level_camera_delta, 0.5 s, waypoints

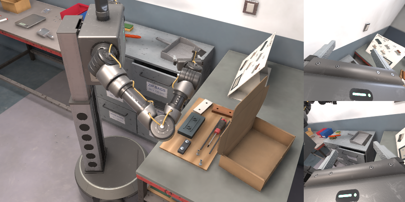R 175 804 1244, -2 24 97, 100 0 2, 110. L 129 684 1842, 96 23 17, 17 0 -99, 110. Base. Camera 1114, 0 66 75, 100 0 0

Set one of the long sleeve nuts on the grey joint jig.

R499499499 L500500499500500500500 B528496334
